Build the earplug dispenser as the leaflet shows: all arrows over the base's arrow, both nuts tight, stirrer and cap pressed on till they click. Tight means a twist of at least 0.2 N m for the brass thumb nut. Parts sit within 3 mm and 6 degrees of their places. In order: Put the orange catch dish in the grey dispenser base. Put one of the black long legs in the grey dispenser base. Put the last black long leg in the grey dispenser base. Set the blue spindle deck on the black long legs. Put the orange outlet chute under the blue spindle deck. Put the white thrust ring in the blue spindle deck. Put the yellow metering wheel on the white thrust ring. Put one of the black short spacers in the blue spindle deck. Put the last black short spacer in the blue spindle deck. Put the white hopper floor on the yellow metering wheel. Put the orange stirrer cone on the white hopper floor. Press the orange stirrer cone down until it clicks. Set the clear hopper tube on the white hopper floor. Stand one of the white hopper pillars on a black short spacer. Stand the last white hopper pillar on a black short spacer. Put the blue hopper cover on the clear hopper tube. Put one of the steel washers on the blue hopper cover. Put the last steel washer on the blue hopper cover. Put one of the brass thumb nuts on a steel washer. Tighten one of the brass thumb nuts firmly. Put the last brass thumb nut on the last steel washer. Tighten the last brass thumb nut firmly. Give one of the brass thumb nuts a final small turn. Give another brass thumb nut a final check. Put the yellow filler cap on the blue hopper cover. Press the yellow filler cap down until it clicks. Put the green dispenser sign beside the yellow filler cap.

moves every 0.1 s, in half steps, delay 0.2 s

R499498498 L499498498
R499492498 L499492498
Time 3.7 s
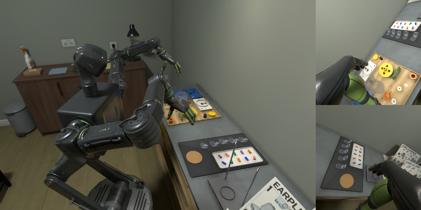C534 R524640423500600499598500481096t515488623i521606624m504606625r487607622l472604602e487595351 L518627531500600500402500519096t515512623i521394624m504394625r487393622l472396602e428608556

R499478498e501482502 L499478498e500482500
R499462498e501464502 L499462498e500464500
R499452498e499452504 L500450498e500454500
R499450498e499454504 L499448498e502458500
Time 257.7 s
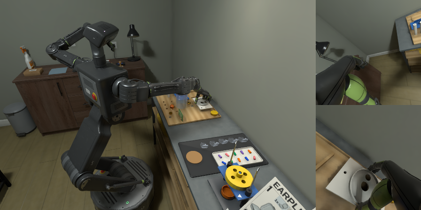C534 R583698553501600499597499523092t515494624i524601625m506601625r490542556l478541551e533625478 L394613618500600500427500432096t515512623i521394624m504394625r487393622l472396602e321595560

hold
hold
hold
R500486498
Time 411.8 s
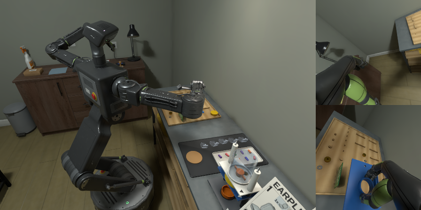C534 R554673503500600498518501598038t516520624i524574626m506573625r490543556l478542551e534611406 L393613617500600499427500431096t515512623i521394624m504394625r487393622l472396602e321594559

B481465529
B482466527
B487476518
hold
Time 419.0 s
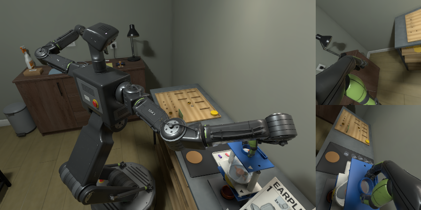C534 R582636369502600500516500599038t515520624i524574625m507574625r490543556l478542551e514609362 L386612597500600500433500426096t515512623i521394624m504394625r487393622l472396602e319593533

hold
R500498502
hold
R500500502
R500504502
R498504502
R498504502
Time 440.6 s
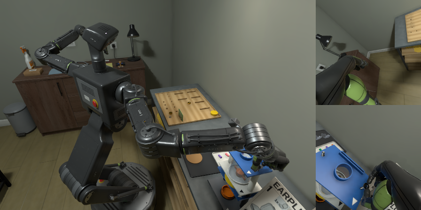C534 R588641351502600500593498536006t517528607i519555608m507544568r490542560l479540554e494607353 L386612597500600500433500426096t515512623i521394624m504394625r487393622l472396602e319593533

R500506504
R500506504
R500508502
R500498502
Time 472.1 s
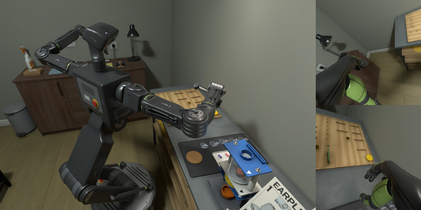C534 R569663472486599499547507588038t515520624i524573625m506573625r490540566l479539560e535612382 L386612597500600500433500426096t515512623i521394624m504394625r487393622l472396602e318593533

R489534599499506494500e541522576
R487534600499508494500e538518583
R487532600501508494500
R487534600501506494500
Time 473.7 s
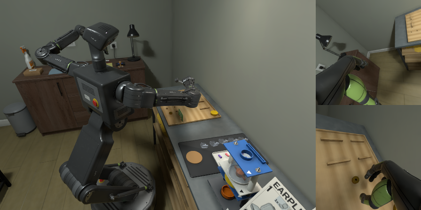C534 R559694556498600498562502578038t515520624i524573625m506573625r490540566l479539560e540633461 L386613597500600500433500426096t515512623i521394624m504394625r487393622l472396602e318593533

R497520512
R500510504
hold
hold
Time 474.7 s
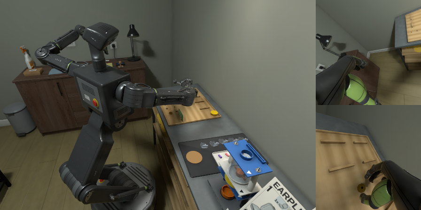C534 R559698560499600499563501578038t515520624i524573625m506573625r490540566l479539560e537635465 L386613597500600500433500426096t515512623i521394624m504394625r487393622l472396602e318593533

R500498496
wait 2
R500506498
R500516498
R500524498
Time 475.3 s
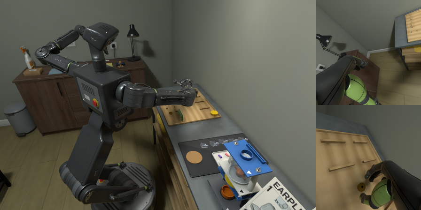C534 R559699560499600499563501578038t515520624i524573625m506573625r490540566l479539560e537635465 L386613597500600500433500426096t515512623i521394624m504394625r487393622l472396602e318593533

R500528498
R500522498
R500514498500500498500
R500508496
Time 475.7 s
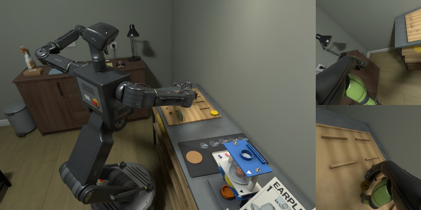C534 R559705560499600499563501578038t515520624i524573625m506573625r490540566l479539560e536638466 L386613597500600500433500426096t515512623i521394624m504394625r487393622l472396602e318593533

hold
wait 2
Rt500505500i500496500m500496500
hold
Rm500496500
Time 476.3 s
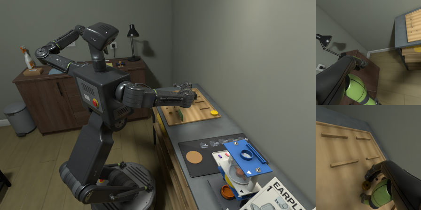C534 R559705560500600499563500578037t515521624i524573625m506572625r490540566l479539560e536639466 L386613597500600500433500426096t515512623i521394624m504394625r487393622l472396602e318593533

Rt500504500i500496500m500496500
Rt500504500i500496500m500496500
Rt500504500i500496500m500496500
Rt500505500i500495500m500496500
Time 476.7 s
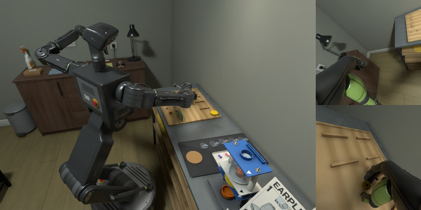C534 R559705560500600499563501578028t515524624i524567625m506566625r490540566l479539560e536639466 L386613597500600500433500426096t515512623i521394624m504394625r487393622l472396602e318593533

Rt500506500i500496500m500495500
Ri500495500m500495500
Rt500507499i500495500m500495500
Rt500505499i500495500m500498500
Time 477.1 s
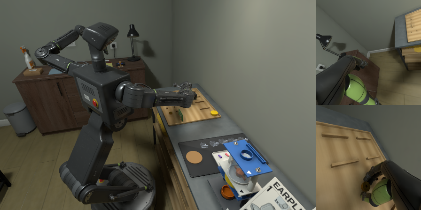C534 R558705560500600499563501578022t515526625i524563625m506562625r490540566l479539560e536639466 L386613597500600500433500426096t515512623i521394624m504394625r487393622l472396602e318593533

Rt501506499i500499500
Rt501511497i499497498m500497498r500500498l500500498
Rt502517496i499496498m500494497r500500497
Rt502518495i499494498l501500497
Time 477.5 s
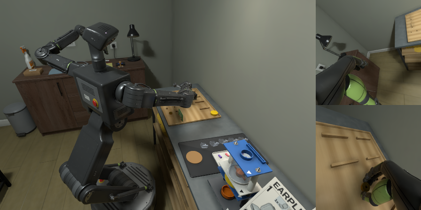C534 R559705560500600499563501578020t514526625i524561626m506560625r490540566l479539560e536639466 L386613597500600500433500426096t515512623i521394624m504394625r487393622l472396602e318593533

Ri499493498r500500497l501501497
Rm499494498r500500497
Rt501515496m499493497l500500498
Rr500500497l500500498
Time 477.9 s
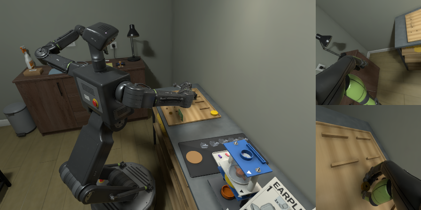C534 R559705560500600499563501578017t515528624i524561625m506560625r491540562l479540556e536639466 L386613597500600500433500426096t515512623i521394624m504394625r487393622l472396602e318593533

R502498498
R502488498m500494498r499500497l500501498
R503472492
R504454482i498492498r500501498l500501498e522474480
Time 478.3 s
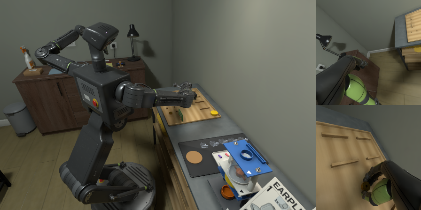C534 R559705560500600499563501578017t515529624i524561625m506560625r490540559l479540554e536638466 L386613597500600500433500426096t515512623i521394624m504394625r487393622l472396602e318593533

R507446463500502500500
R509448443
R511452423500504502500r499501499l500501499
R513454408
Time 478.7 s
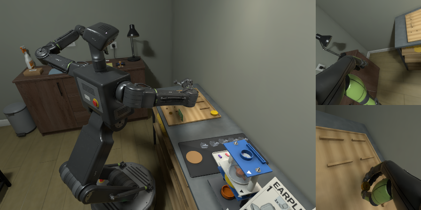C534 R560693550500600499564501577017t515529624i524562626m506560625r491541557l479541552e542633458 L386613597500600500433500426096t515512623i521394624m504394625r487393622l472396602e318593533

R515456400500504500500
R512458396r500502499
R512458394498504502500e517466400
R514458394498504502500
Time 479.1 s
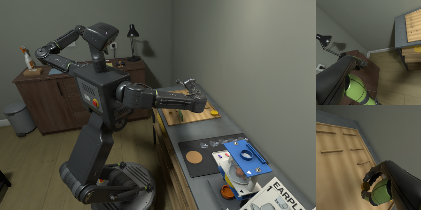C534 R563686532500600499566500575017t515529624i524562626m506560625r490542556l478542551e548629437 L386613597500600500433500426096t515512623i521394624m504394625r487393622l472396602e318593533

R514460396
R514462396500502500500
R514460396500504500500
R514458396498504502500
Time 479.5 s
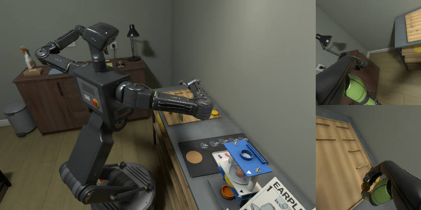C534 R566677510500600499568500574017t515529624i524562626m506560625r490543556l478542551e548622415 L386613597500600500433500426096t515512623i521394624m504394625r487393622l472396602e318593533

R514460396498504502500
R514460396
R512460398500504500500
R514458398
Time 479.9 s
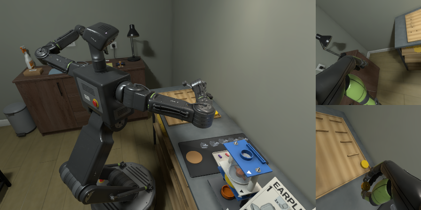C534 R568669488500600499570501572017t515529624i524562626m506560625r490543556l478542551e542616394 L386612597500600500433500426096t515512623i521394624m504394625r487393622l472396602e318593533

R514460398498504502500
R514460398
R515460400500504500500
R513460400500504500500
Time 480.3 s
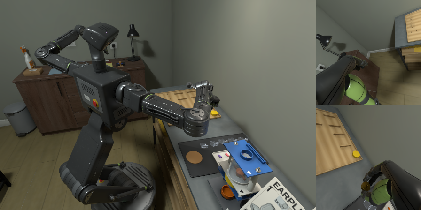C534 R571660466499600499572501570017t515529624i524562626m506560625r490543556l478542551e530610376 L386612597500600500433500426096t515512623i521394624m504394625r487393622l472396602e318593533

R513460400e434492442
R514462398498504500500e435498450
R514462398
R514460398498504502500
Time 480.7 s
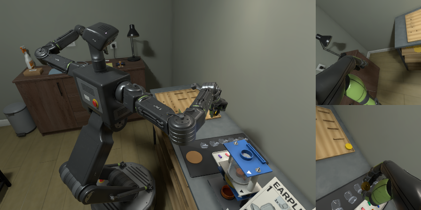C534 R574652444500600499574501568017t515529624i524562626m506560625r490543556l478542551e515607364 L386612597500600500433500426096t515512623i521394624m504394625r487393622l472396602e318593533

R515460400500504502500
R517460400500504500500
R517460400498504500500
R515460400498504500500
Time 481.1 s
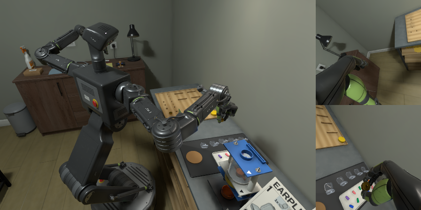C534 R577643421499600499576501565017t515529624i524562626m506560625r490543556l478542551e503606357 L386612597500600500433500426096t515512623i521394624m504394625r487393622l472396602e318593533

R515462400
R515460400500504500500i498491497e479506492
R515460400e487506495
R515460400498504500500e496504498
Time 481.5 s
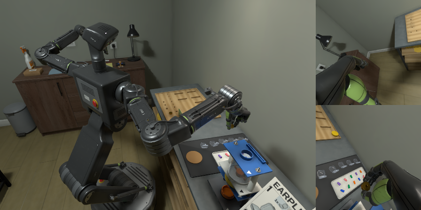C534 R580635399500600499577501563017t515529624i524562626m506560625r490543556l478542551e497607354 L386612597500600500433500426096t515512623i521394624m504394625r487393622l472396602e318593533

R515460400498504502500e502496502
R515462402498504502500
R515464402498504500500
R514466398498504500500
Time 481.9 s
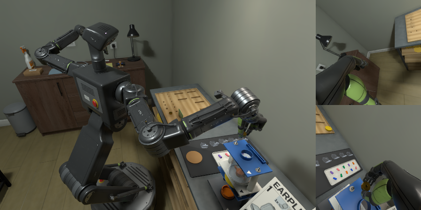C534 R583626377499600499579502561017t515529624i523562626m506560625r490543556l478542551e498606355 L386612597500600500433500426096t515512623i521394624m504394625r487393622l472396602e318593533

R515484404498504500500
R512514418
R510538439498502500500t500514497
R507550465
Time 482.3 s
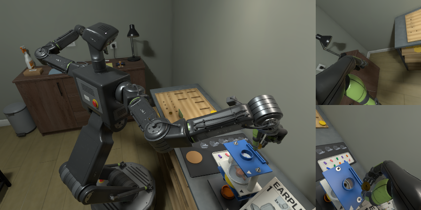C534 R585624356499600499580502559017t515529624i523562626m506560625r490543556l478542551e502604357 L386612597500600500433500426096t515512623i521394624m504394625r487393622l472396602e318593533

R505548485
R502536498
R502522504
R500508504
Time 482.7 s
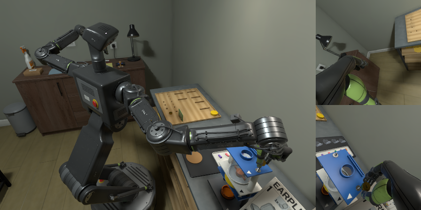C534 R586634351499600498581502559017t513528625i523561625m506560625r490543556l478542551e502608356 L386612596500600500433500426096t515512623i521394624m504394625r487393622l472396602e318593533

Rt502515496i499491497
hold
hold
hold
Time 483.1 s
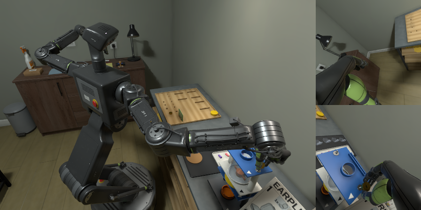C534 R586635351499600498581502559017t513528625i524561625m506560625r490543556l478542551e502608356 L386612597500600500433500426096t515512623i521394624m504394625r487393622l472396602e318593533

hold
R501496506
hold
hold
R500498504t503514496m500494497
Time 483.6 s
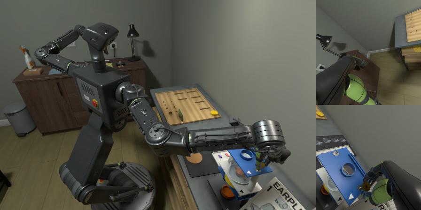C534 R587635352499600498581502559017t513528625i524561625m506560625r490543556l478542551e502608356 L386612597500600500433500426096t515512623i521394624m504394625r487393622l472396602e318593533

R500502504502502500500
R500506504
R500508504502500500500
R502506504
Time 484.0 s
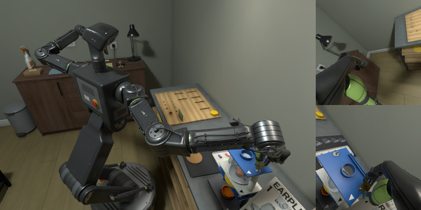C534 R587636352499600499581501558017t514528625i524561625m506559625r490543556l478542551e501609356 L386612597500600500433500426096t515512623i521394624m504394625r487393622l472396602e318593533

R502502504502500500500
hold
hold
hold
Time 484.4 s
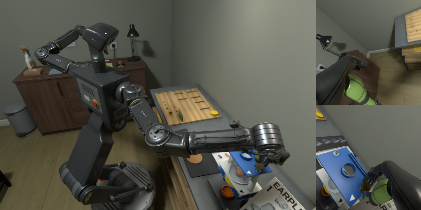C534 R587637352499600501581501558017t514528625i524561625m506559625r490543556l478542551e501609356 L386612597500600500433500426096t515512623i521394624m504394625r487393622l472396602e318593533

R500498502
R500500500502500502500
R502504500504500504500
R502506502
R500506502
R498506502
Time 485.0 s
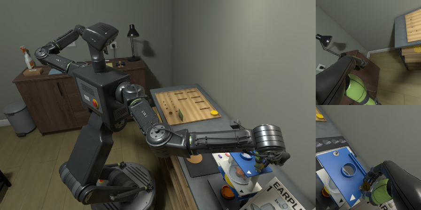C534 R587638352497600503581501558017t514528625i524561625m506559625r490543556l478542551e503610356 L386612597500600500433500426096t515512623i521394624m504394625r487393622l472396602e318593533

R498506502
R500506502
R500506502
R500506502
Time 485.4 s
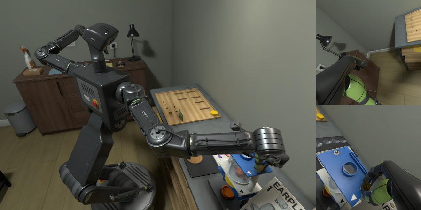C534 R587640352497600503581501558017t514528625i524561625m506559625r490543556l478542551e502610356 L386612597500600500433500426096t515512623i521394624m504394625r487393622l472396602e318593533

hold
R500498502
hold
Ri498490496
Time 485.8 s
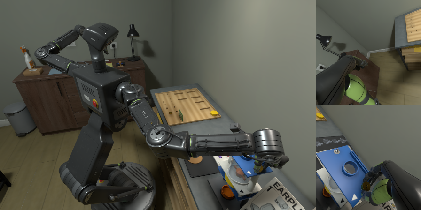C534 R587641352498600503581501558017t514528625i524561625m506560625r490543556l478542551e502611356 L386612597500600500433500426096t515512623i521394624m504394625r487393622l472396602e318593533

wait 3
R496498502498514500500
R494498501498534500500t502518495i498489496m501493497
R494498501498562502500
R494498501498584504500i497488496m500492497
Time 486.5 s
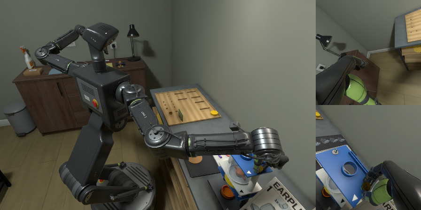C534 R587641352498600502587501548017t513529624i524561625m506560625r490543556l478542551e498611355 L386612597500600500433500426096t515512623i521394624m504394625r487393622l472396602e318593533

R494498503498592502500t504517495
R496498502498592502500
R496498504498594502500e490452503
R498498504498594502500
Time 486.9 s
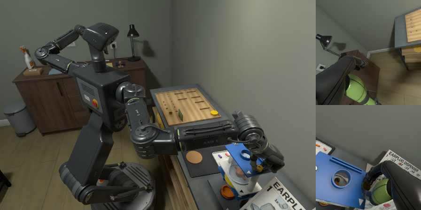C534 R586641352497600502598503478017t514530624i524562625m506561625r490543556l478542551e489603352 L386612596500600500433500426096t515512623i521394624m504394625r487393622l472396602e318593533

R498498504498596502500
R498498504498596504500
R498498504496596504500
R500498504496596504500e575498531
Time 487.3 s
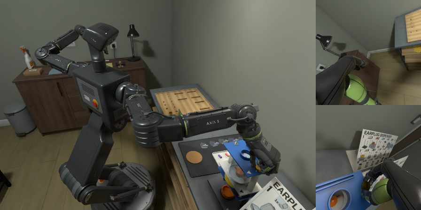C534 R586641351498600503560504420017t515530624i524562625m506560625r490543556l478542551e494595355 L386612597500600500433500426096t515512623i521394624m504394625r487393622l472396602e319593533

R500498504498596502500
R500498504498598502500
R500498504498596504500e583508550
R502498504498590504500e582510555
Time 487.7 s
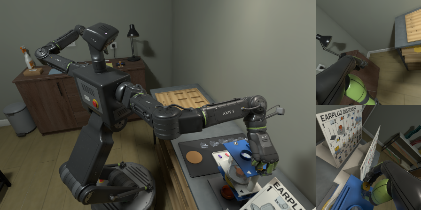C534 R586641351498600502493502400017t515529625i523561625m506560625r490543556l478542551e511596362 L386612597500600500433500426096t515512623i521394624m504394625r487393622l472396602e318593533

R500498504498560502500
hold
R500498504500506500500
hold
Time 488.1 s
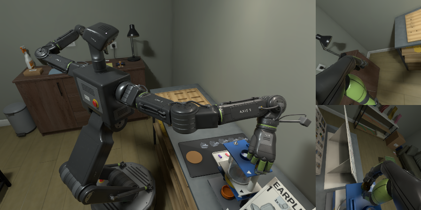C534 R586641351498600502460501409017t514529624i523561625m506560625r490543556l478542551e521597369 L386612597500600500433500426096t515512623i521394624m504394625r487393622l472396602e318593533

hold
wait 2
R500498504500498500500t502510498i499493498m500495498
R502498504500494500500t500501500i500499500m500499500e494490499
R502498504500486500500t500498500i500502500m500502500e490476497
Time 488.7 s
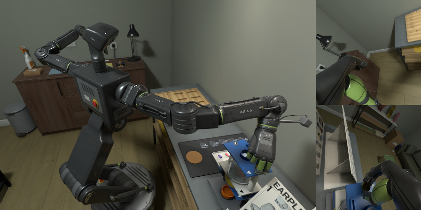C534 R586641351498600502460501409017t514528625i523561625m506560625r490543556l478542551e522598370 L386612596500600500433500426096t515512623i521394624m504394625r487393622l472396602e318593533

R502498504500474500500t500496500i500504500m500504500e479466492
R502498504502446498500t500493500i500508500m500510500r500499502l500499501e452450478
R500498502502416498500t501495500i500508500m500510500r500498504l501498503
R496498502502402498500t501498500i500505500r500496505l501498506
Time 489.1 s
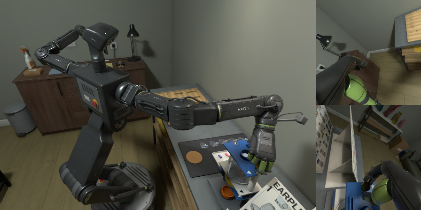C534 R587641352498600502489502401029t514523625i524567626m506567626r490543557l478541552e516590367 L386612597500600500433500426096t515512623i521394624m504394625r487393622l472396602e318593533

R496498502502398498500m501502500r500498506l500499504
R498496502502398498500m501499500r500500504
R500498500502400498500t500501500r500501503l500500502
R500498502502402498500r500500502
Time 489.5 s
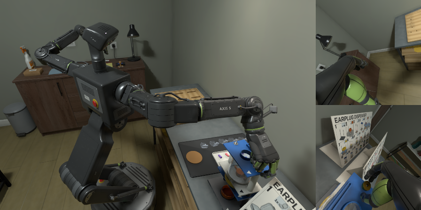C534 R586641352497600502560503420033t515523625i524571626m507571626r490540563l478540556e498585359 L386612597500600500433500426096t515512623i521394624m504394625r487393622l472396602e318593533

R500498502502406498500r500500502
R502498500504410498500r500500502l500500501
R502498498504412498500l500500501
R502498500502410496500
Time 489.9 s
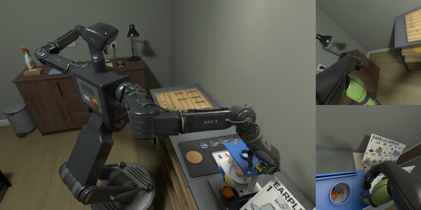C534 R586641352497600503597504477033t515523625i524571626m507571626r490540565l478540558e488592354 L386612597500600500433500426096t515512623i521394624m504394625r487393622l472396602e318593533

R500498500502408496500
R500498502502406498500
R502498502500402498500l501499501
R502498502500408496500
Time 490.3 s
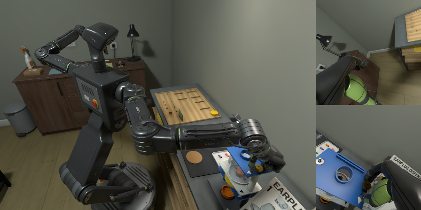C534 R586641352497600503593502536033t515523625i524571626m507571626r490541566l478540559e494605353 L386612597500600500433500426096t515512623i521394624m504394625r487393622l472396602e319593533

R500498502500432498500
R500498502500456500500
R498498500500464500500
R498498500498466500500
